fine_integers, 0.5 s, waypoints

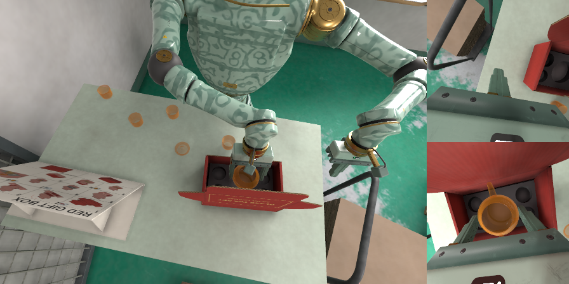R 537 123 128, 33 5 -94, 15 -99 0, 86. L 474 385 158, 26 4 -96, 14 -99 0, 0. Base. Camera 754 41 771, -43 -7 -90, -22 97 4
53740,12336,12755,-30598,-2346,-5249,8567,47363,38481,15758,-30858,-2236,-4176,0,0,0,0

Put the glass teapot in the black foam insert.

54175,11922,5745,-30553,-2469,-5301,7577,47326,38443,15686,-30859,-2234,-4166,33,3,0,1
